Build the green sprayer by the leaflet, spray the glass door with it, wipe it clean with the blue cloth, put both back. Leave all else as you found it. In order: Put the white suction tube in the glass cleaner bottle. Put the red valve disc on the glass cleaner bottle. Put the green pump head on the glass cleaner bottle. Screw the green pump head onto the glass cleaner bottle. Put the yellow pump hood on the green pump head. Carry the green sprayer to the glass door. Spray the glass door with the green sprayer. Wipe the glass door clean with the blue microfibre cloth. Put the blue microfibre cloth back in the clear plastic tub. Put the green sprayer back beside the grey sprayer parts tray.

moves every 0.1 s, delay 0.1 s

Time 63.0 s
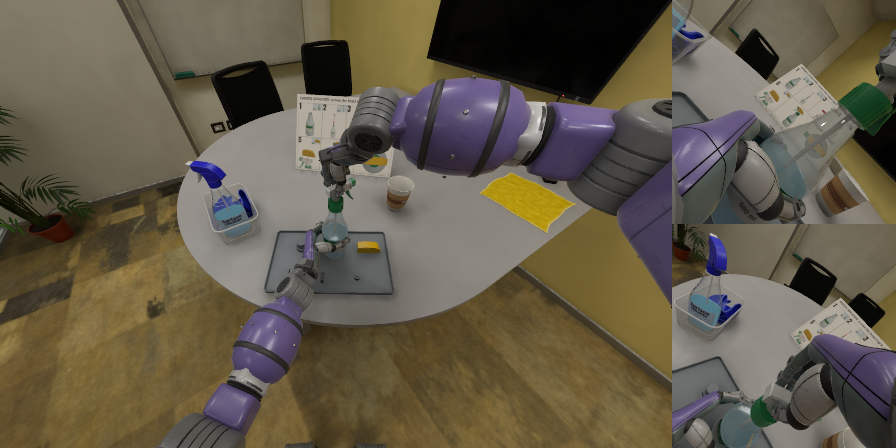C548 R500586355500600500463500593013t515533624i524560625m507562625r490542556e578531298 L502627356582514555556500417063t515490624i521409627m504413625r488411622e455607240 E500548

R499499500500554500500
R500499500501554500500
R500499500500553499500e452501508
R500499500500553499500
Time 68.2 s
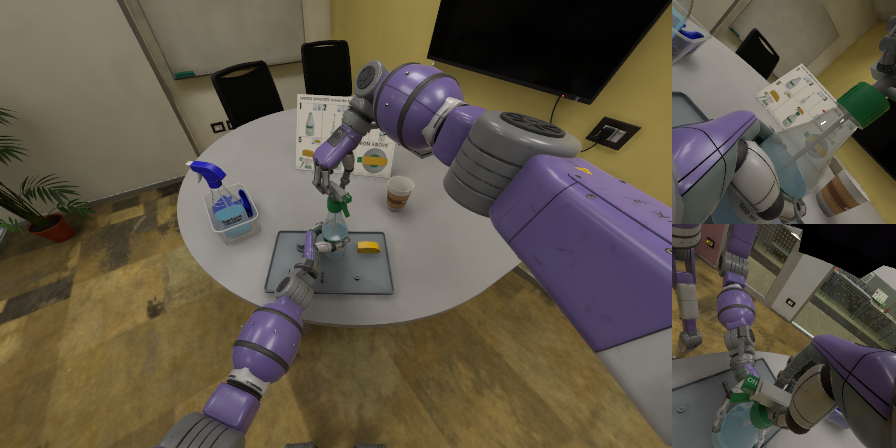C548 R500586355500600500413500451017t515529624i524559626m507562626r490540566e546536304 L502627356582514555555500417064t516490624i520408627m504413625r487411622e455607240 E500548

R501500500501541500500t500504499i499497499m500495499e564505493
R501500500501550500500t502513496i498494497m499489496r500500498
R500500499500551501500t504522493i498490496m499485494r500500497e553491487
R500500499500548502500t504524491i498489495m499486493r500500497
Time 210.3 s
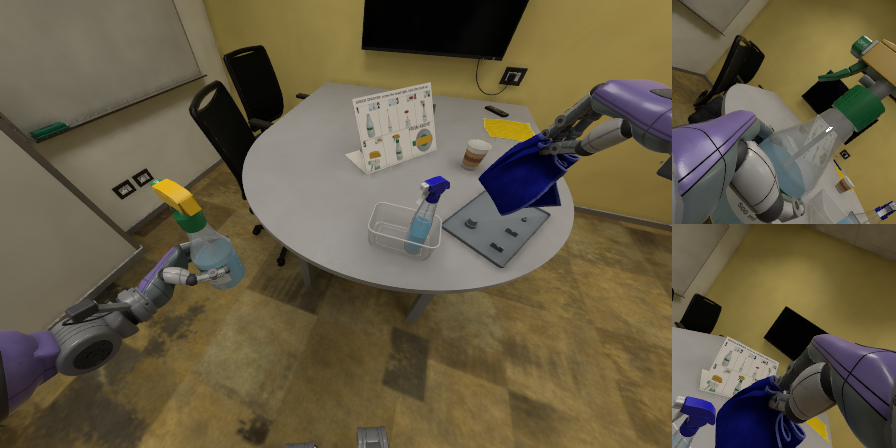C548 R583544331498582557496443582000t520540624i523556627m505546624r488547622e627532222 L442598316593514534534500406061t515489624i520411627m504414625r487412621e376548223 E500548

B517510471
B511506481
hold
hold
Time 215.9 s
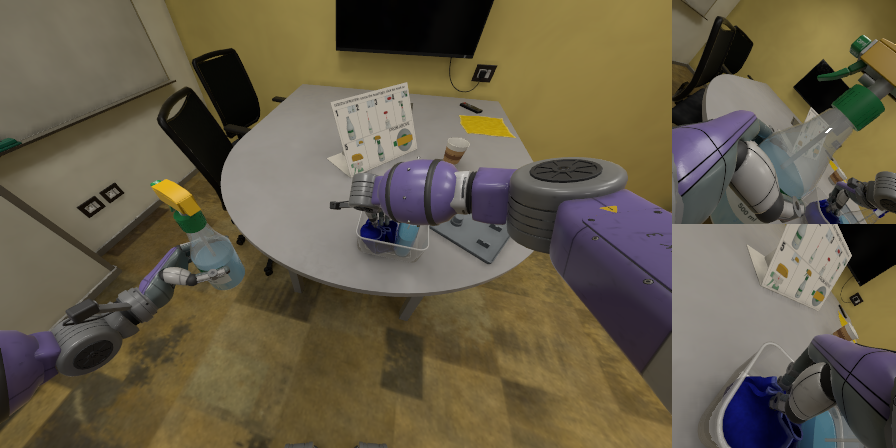C548 R532626364525597493526500596000t520540624i523556627m505546624r488547622e567547300 L442598316593514534534500406061t515489624i520412627m504414625r487412621e376548227 E500548

Rt501536479i495470486m500494495r499504501
Rt497508496i498496498m499516502r498518503
Rt495471502i499530500m499539503r499542501
Rt495457501i499535499m500542503r500542499
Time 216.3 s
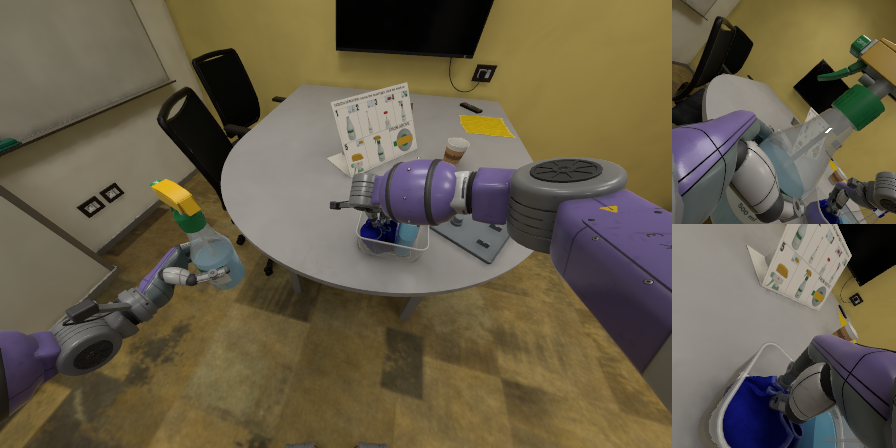C548 R532626364525597493526500596001t519540623i522559628m503553625r486559624e567547300 L442598316593514534534500406061t515489624i520412627m504414625r487412621e376548227 E500548

Rt497454499i498532497m501537498
Rt499478498i499518497m501518498r501513497
Rt500494499i500507499m500507499
Rt500502501i500502500
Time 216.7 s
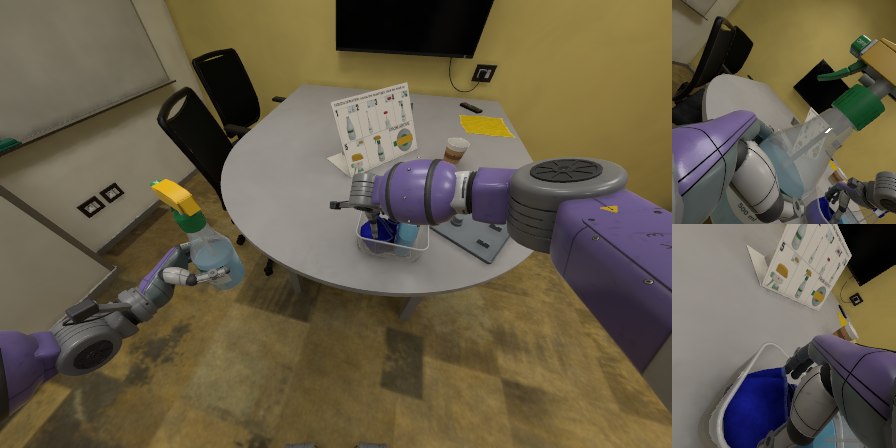C548 R532626364525597493527500596086t515495624i521596625m504597625r487596622e567547300 L442598316593514534534500406061t515489624i520412627m504414625r487412621e376548227 E500548

R499497500t500502500
R498492501t500501500
R497487501
R497486501
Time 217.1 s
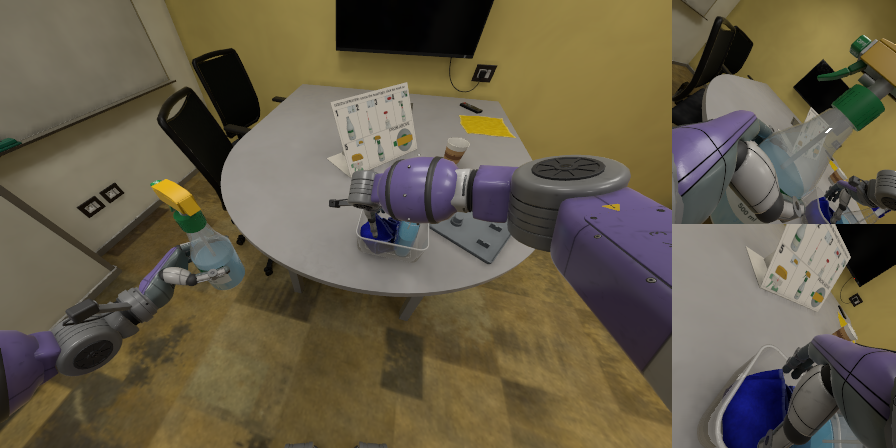C548 R531623365525597493526500596084t515498624i521596626m504596626r487597621e567547300 L442598316593514534534500406061t515489624i520412627m504414625r487412621e376548227 E500548

R497486500
R496486501
R496485501
R495484501
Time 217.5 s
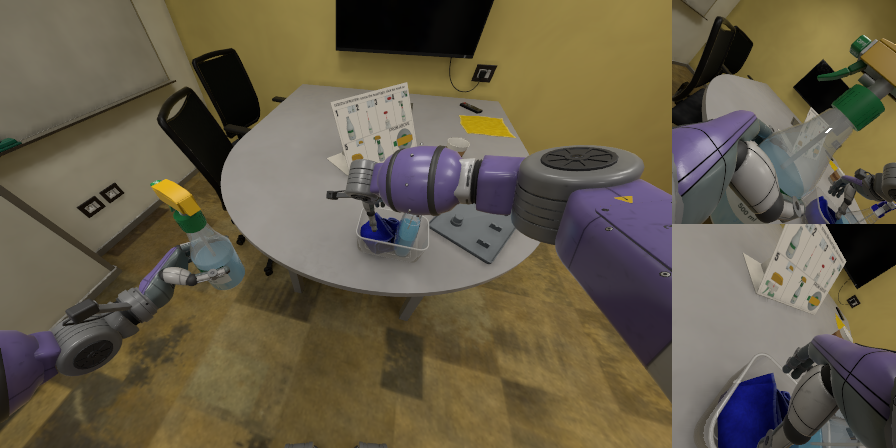C548 R530618365525597493527500596084t515497624i521596626m504596626r487597621e568544300 L442598316593514534534500406061t515489624i520412627m504414625r487412621e376548227 E500548

R495479501e499486503
R493472502
R492467502
R491466502
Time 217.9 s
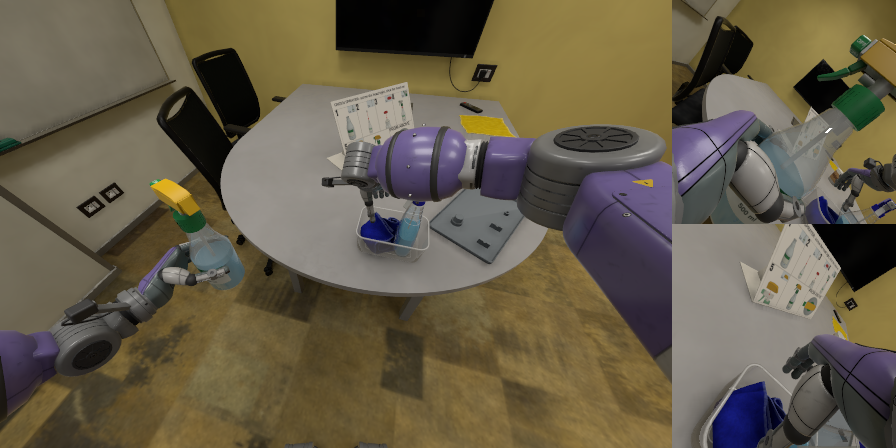C548 R527608365525597493526500596084t515497624i521596626m504596626r487597621e567539301 L442597315593514534534500406061t515489624i520412627m504414625r487412621e375548227 E500548

R492468502
R493472502
R494479502
hold
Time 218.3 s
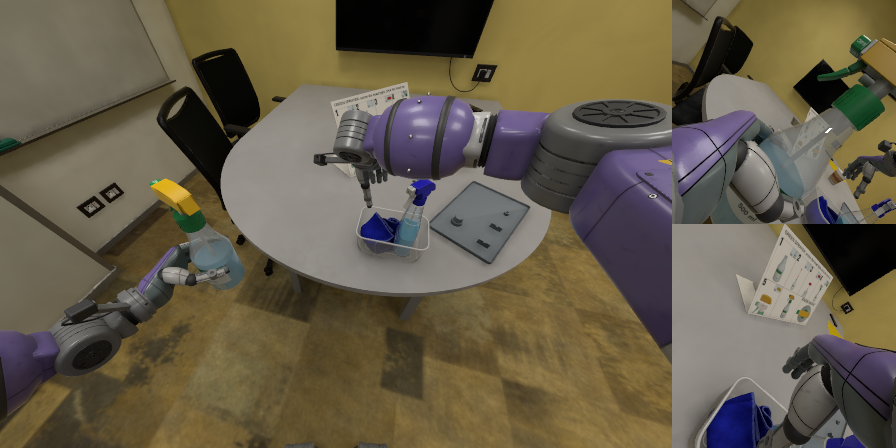C548 R524595366525597493526500596084t515497624i521596626m504596626r487597621e566533302 L442597315593514534534500406061t515489624i520412627m504414625r487412621e376548227 E500548

hold
hold
hold
R497489500e498491500
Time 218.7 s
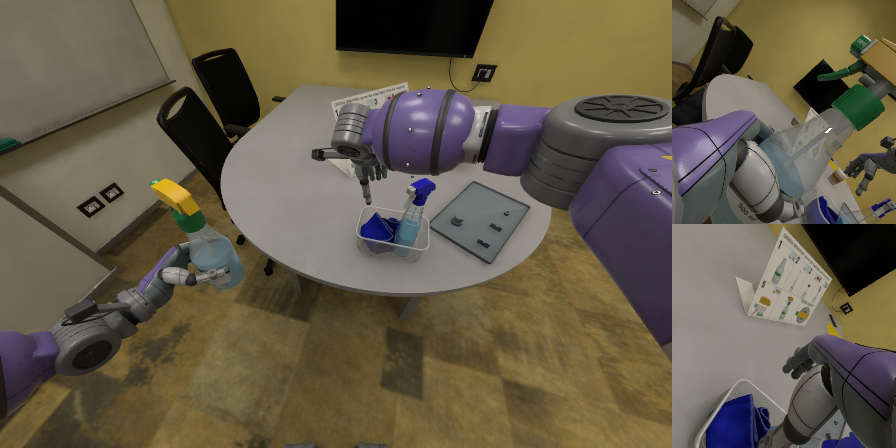C548 R524594366525597493526500596084t515497624i521596626m504596626r487597621e566532302 L442597315593514534534500406061t515489624i520412627m504414625r487412621e375548227 E500548

R494476501e495484501
R490461503
R489453503
R490447502
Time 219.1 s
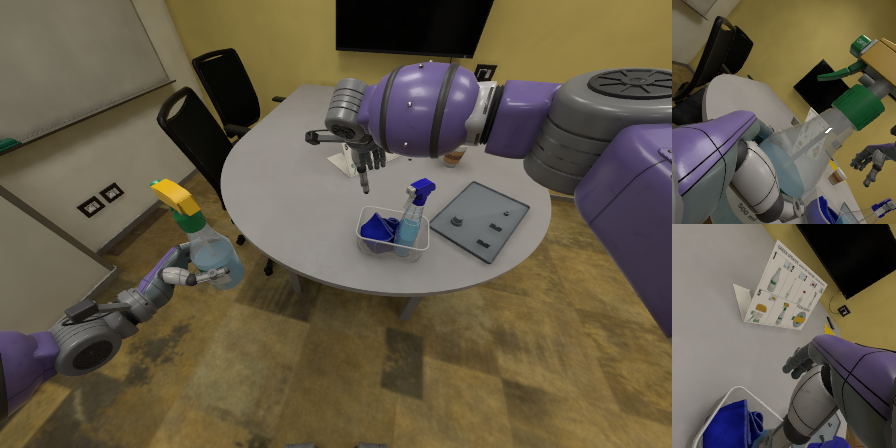C548 R521583367525597493526500596084t515497624i521596626m504596626r487597621e564527302 L442597316593514534534500406061t515489624i520412627m504414625r487412621e376548227 E500548

R495447499500499500500e497473497 L501497500
R510455490502495503500e523474491 L506489504
R528465482505491506500e552483483 L511480509500501500500
R543478475506489508500e570493474 L517471513500502500500
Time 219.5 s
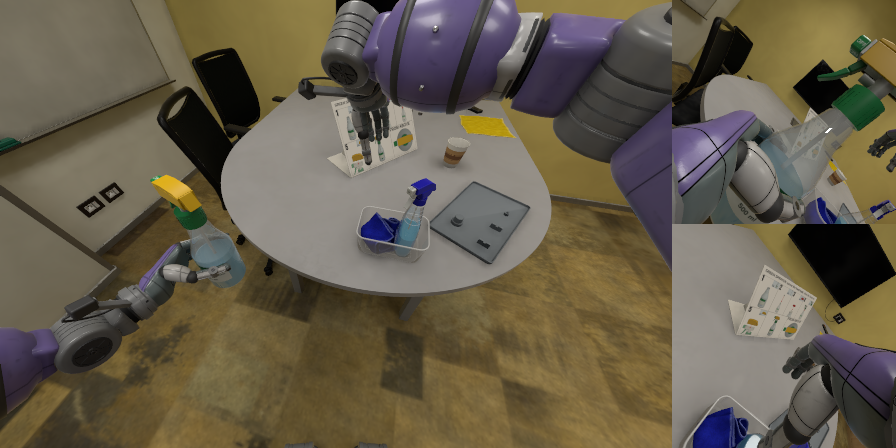C548 R522563365523597496522499598084t515497624i521596626m504596626r487597621e566516301 L443595317593514534534500406061t515489624i520412627m504414625r487412621e376547227 E500548

R549486472506488508500 L520466516500502501500
R550492471506488508500 L520465517500502501500
R550492471506489508500 L519465517500502500500
R548493472505489508500 L518466516500502500500e503512505
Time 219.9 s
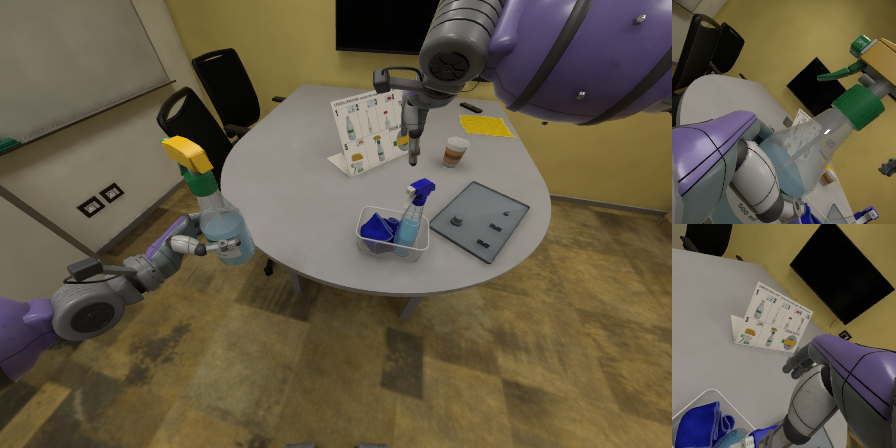C548 R540557355512599509506490599084t515497624i521596626m504596626r487597621e594516287 L451582323594515531531500405061t515489624i520412627m504414625r487412621e375547229 E500548

R546493473505489508500 L519465516501502500500e502503514
R536495480504492506500 L519467514501502500500
R526496486502494504500 L516470514
R515499491501496502500 L514472513500501500500
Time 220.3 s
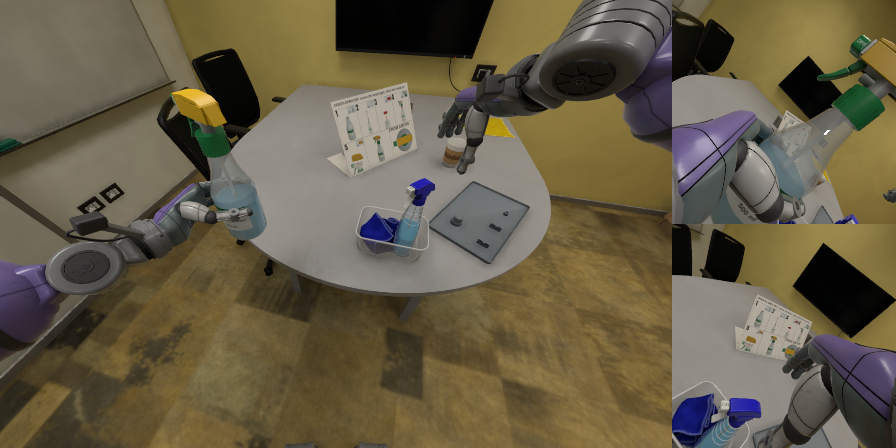C548 R556555346501599517494483598084t515497624i521596626m504596626r487597621e614521267 L459568329595514528528500404061t515489624i520412627m504414625r487412621e376549234 E500548

R507498496 L515470514500502500500
L516469514
R501500500 L514473512500501500500
L511477510500501500500
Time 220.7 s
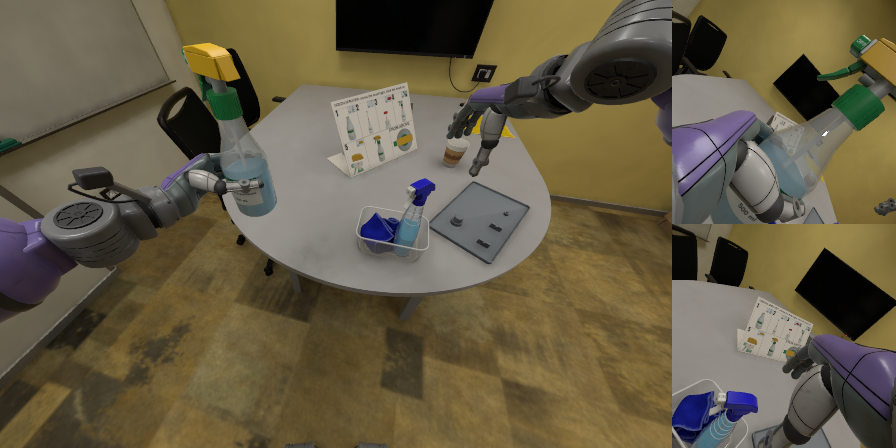C548 R559554344499598518492482598084t515497624i521596626m504596626r487597621e618523261 L465557335596514526526500403061t515489624i520412627m504414625r487412621e377543243 E500548

L507485506
hold
L500498500
hold
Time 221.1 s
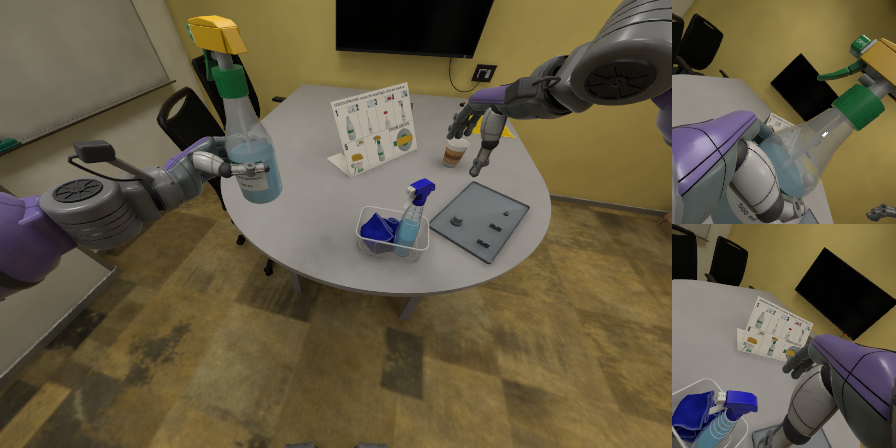C548 R559554344499598517492483598084t515497624i521596626m504596626r487597621e618523261 L468553337596514525525499403061t515489624i520412627m504414625r487412621e377539248 E500548

hold
B500499501
B500497502
B500494503
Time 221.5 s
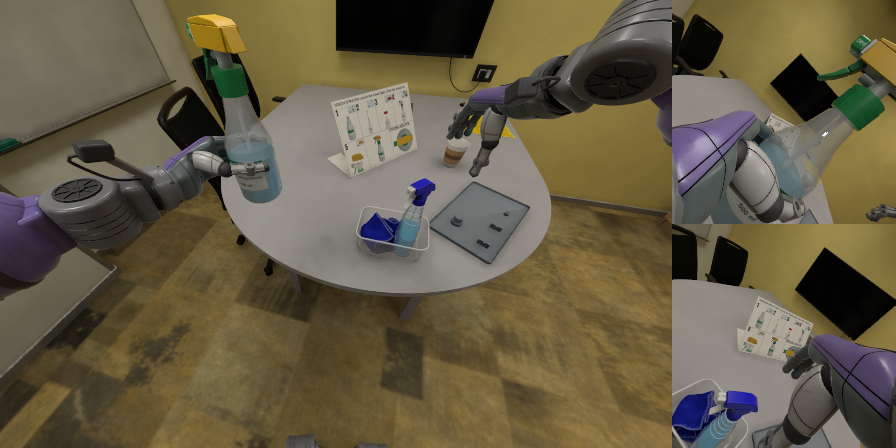C548 R559554344499598517492483598084t515497624i521596626m504596626r487597621e618523261 L468553337596514525525500403061t515489624i520412627m504414625r487412621e377539248 E500548

B501491504
B501487505
B502484507
R501500500 B502482508
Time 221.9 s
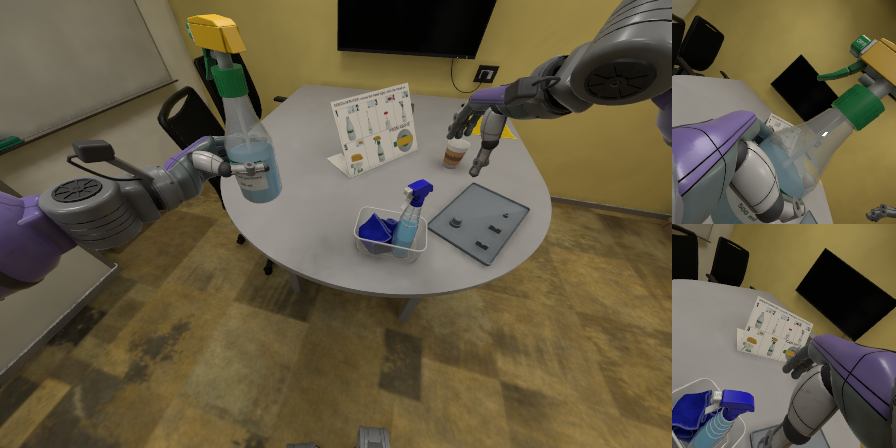C548 R559554344499598517492483598084t515497624i521596626m504596626r487597621e617523261 L468553337596514525525500403061t515489624i520412627m504414625r487412621e377539248 E500548

B502480510
B502477511
B502474512
B502472513
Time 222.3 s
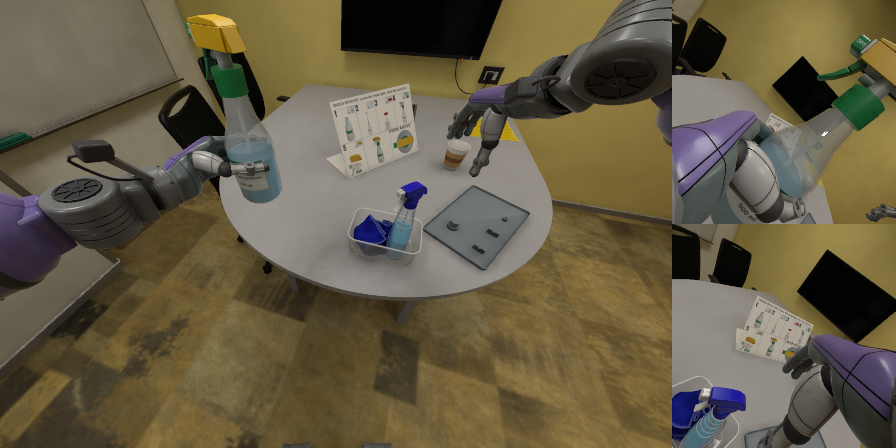C548 R559554344499598517492483598084t515497624i521596626m504596626r487597621e617523261 L468552337596514525525500403061t515489624i520412627m504414625r487412621e376539248 E500548

B503470514
B503468515
B503466515
B504464516
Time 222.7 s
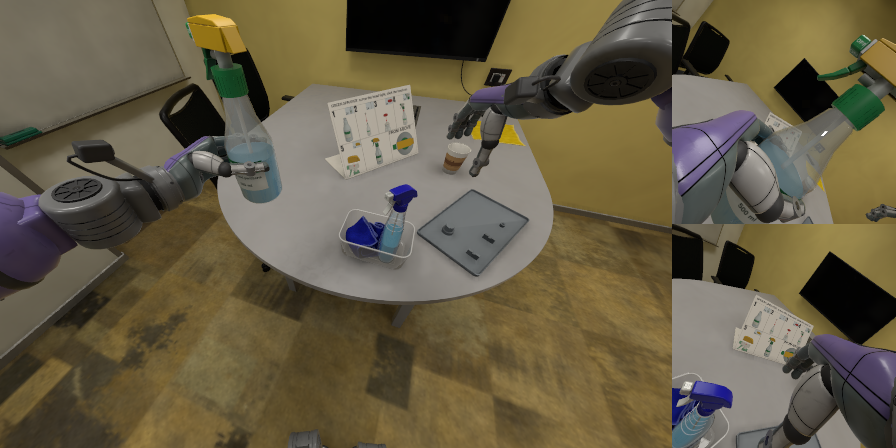C548 R559554344499598517492483598084t515497624i521596626m504596626r487597621e616523260 L468553337596514525525500403061t515489624i520412627m504414625r487412621e376539248 E500548

B504462517
B504461519
B504460519
B504459519
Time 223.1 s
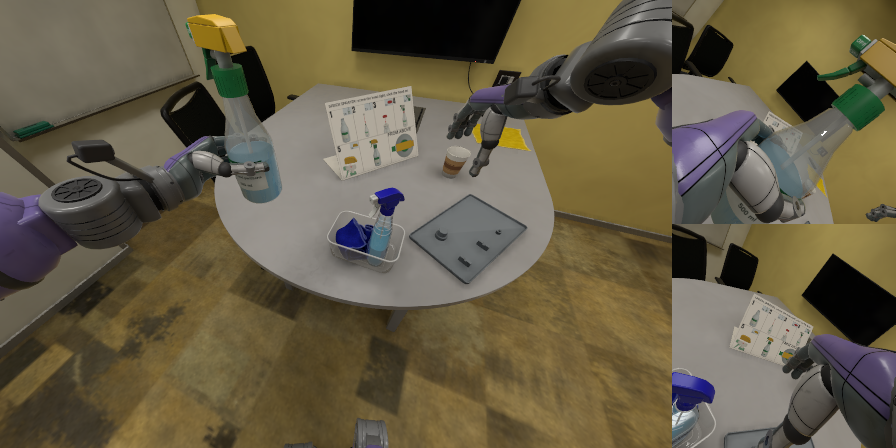C548 R559554344499598517492483598084t515497624i521596626m504596626r487597621e616523260 L468552337596514525525500403061t515489624i520412627m504414625r487412621e375539248 E500548

B504458519
B504458520
B505457520
B505457520
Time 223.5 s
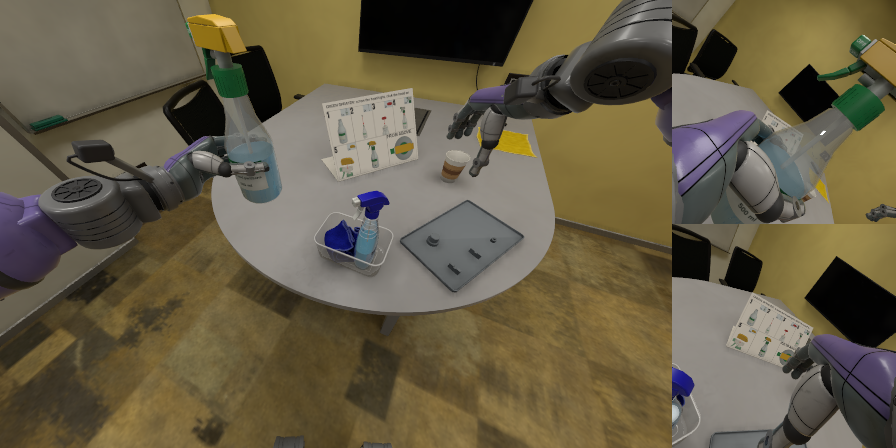C548 R559554344499598517492483598084t515497624i521596626m504596626r487597621e616523260 L468552337596514525526500403061t515489624i520412627m504414625r487412621e375539249 E500548

B504458519
B504459519
B504459519
B504460518
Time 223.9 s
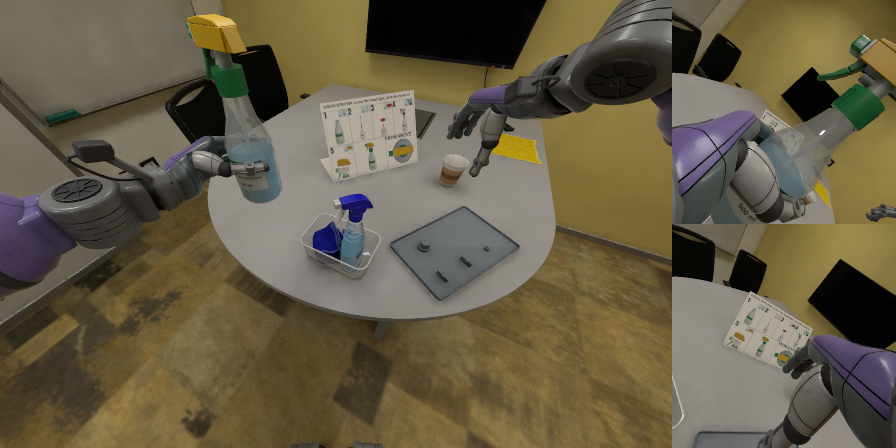C548 R559554344499598517492483598084t515497624i521596626m504596626r487597621e616523260 L468552337596514525525500403061t515489624i520412627m504414625r487412621e375539249 E500548

B504461518
B504462518
B503464517
B503465516
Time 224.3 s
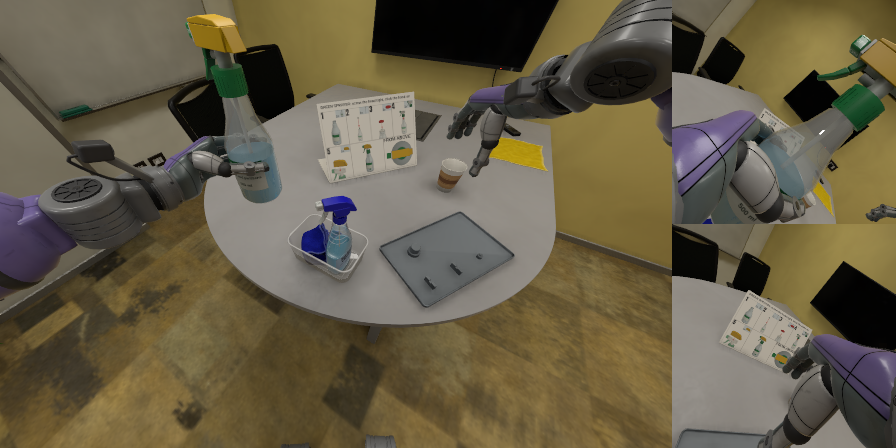C548 R559554344499598517492483598084t515497624i521596626m504596626r487597621e616523260 L468552337596514525526500403061t515489624i520412627m504414625r487412621e375539249 E500548

B503468515
B503470514
B503473513
B503474512
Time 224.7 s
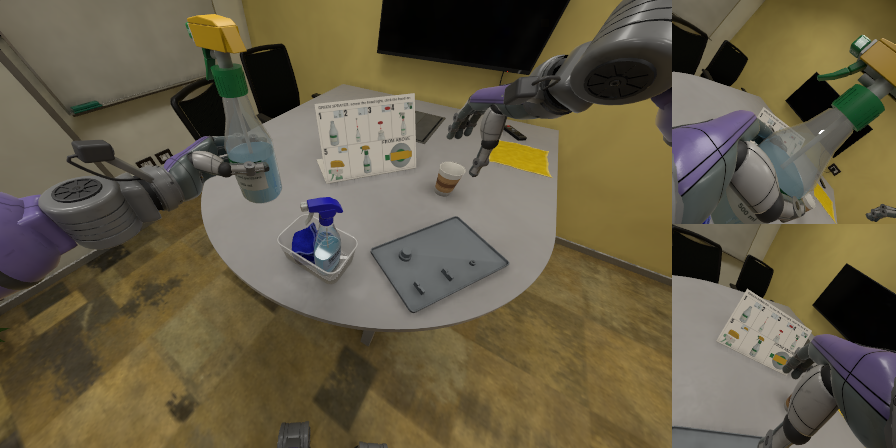C548 R559554344499598517492483598084t515497624i521596626m504596626r487597621e616523261 L468552337596514525526500403061t515489624i520412627m504414625r487412621e376539248 E500548

B502477511
B501479509
B501482508
B502485507
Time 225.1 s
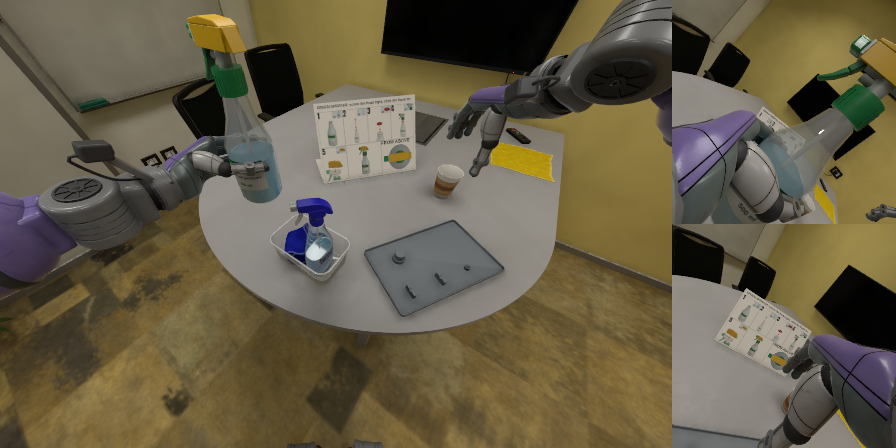C548 R559554344499598517492483598084t515497624i521596626m504596626r487597621e617523261 L468552337596514525526500403061t515489624i520412627m504414625r487412621e376539248 E500548

B502488506
B501490505
B500493503
hold
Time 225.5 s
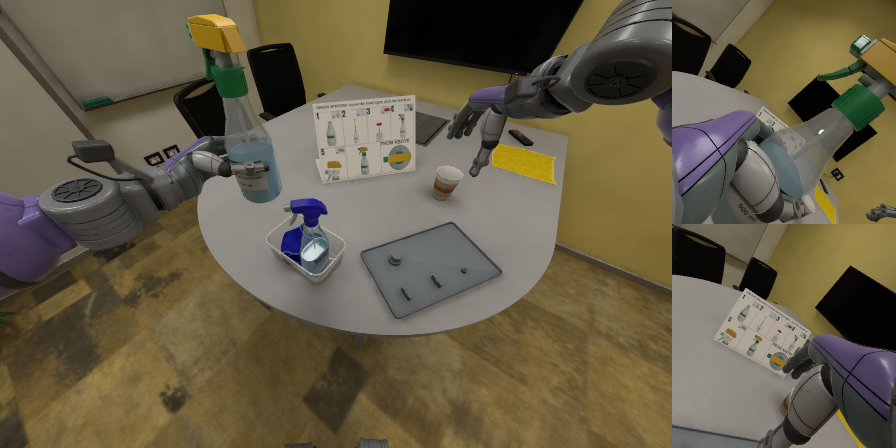C548 R559554344499598517492483598084t515497624i521596626m504596626r487597621e617523261 L468553337596514525526500403061t515489624i520412627m504414625r487412621e377539248 E500548

hold
B500498501
B500494503
B499490504
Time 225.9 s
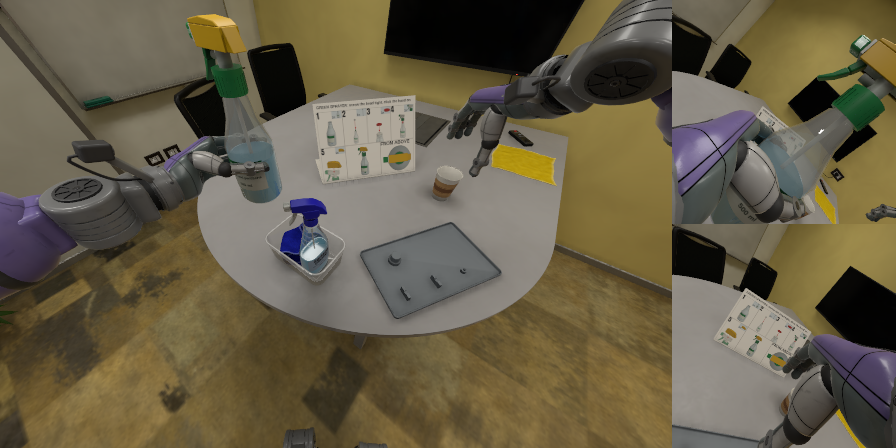C548 R559554344499598517492483598084t515497624i521596626m504596626r487597621e618523261 L468553337596514525525500403061t515489624i520412627m504414625r487412621e378539248 E500548

B499488505
B499485506
B499482508
B498480509
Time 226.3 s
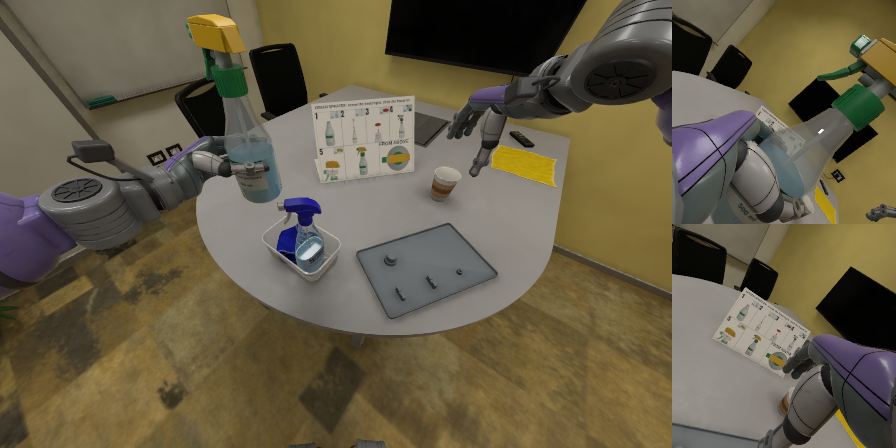C548 R559554344499598517492483598084t515497624i521596626m504596626r487597621e617523261 L468552337596514525525500403061t515489624i520412627m504414625r487412621e377539248 E500548

B498478510
B498475511
B498472512
B498470513
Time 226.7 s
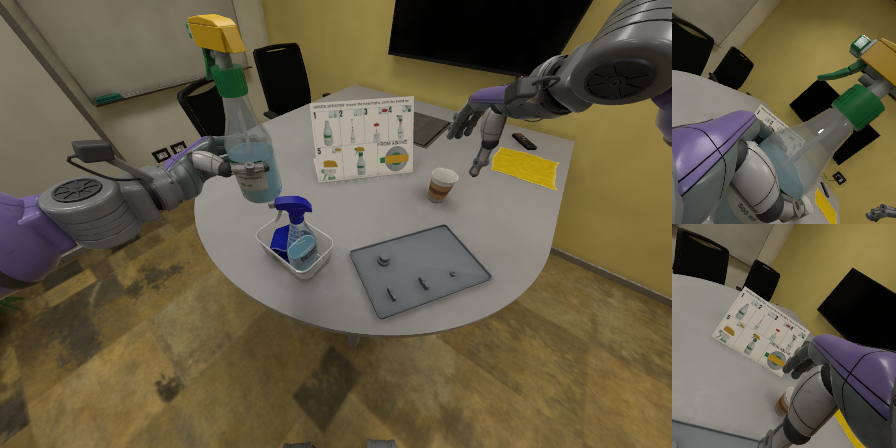C548 R559554344499598517492483598084t515497624i521596626m504596626r487597621e617523261 L468552337596514525525500403061t515489624i520412627m504414625r487412621e376539249 E500548

B498468514
B497466514
B497465515
B497463516
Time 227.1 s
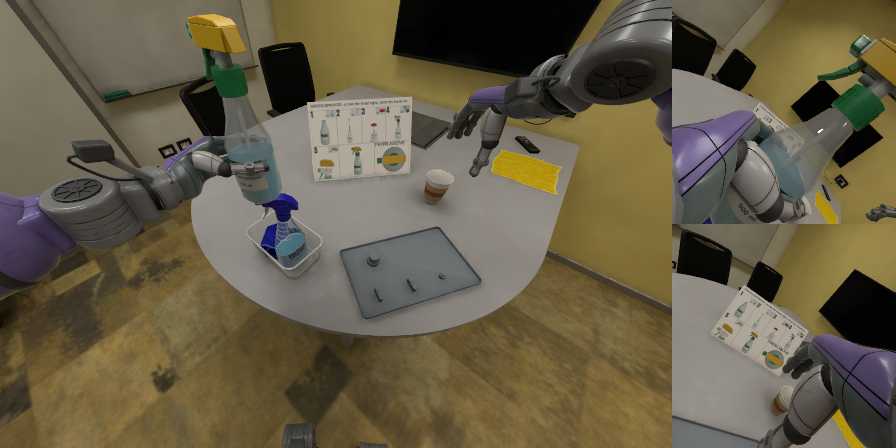C548 R559554344499598517492483598084t515497624i521596626m504596626r487597621e616523261 L468552337596514525525500403061t515489624i520412627m504414625r487412621e376539249 E500548

B498462517
B497460517
B497459518
B497459518
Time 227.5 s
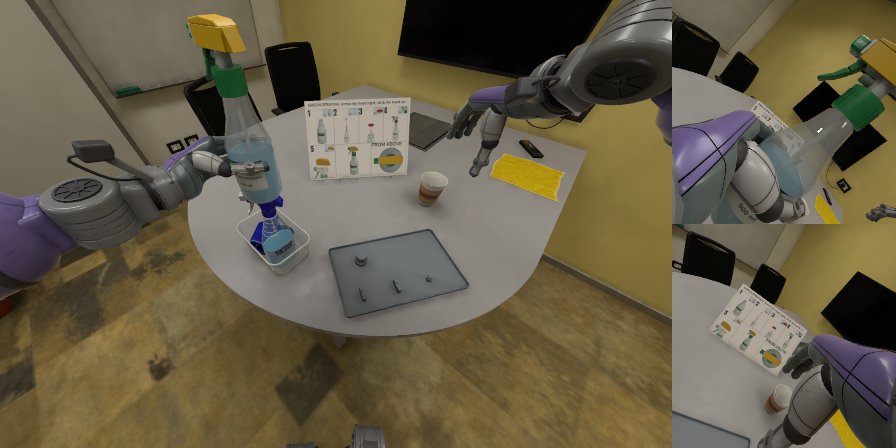C548 R559554344499598517492483598084t515497624i521596626m504596626r487597621e616523261 L468552337596514525525500403061t515489624i520412627m504414625r487412621e375539249 E500548

B497458518
B497458518
B497458519
B497458518
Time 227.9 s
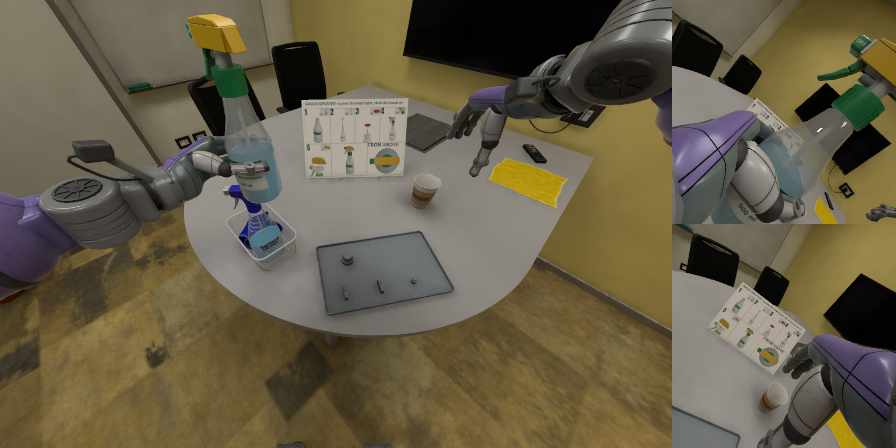C548 R559554344499598517492483598084t515497624i521596626m504596626r487597621e616523261 L468552337596514525525500403061t515489624i520412627m504414625r487412621e375539249 E500548

B497458518
B497458518
B497459518
B497460518
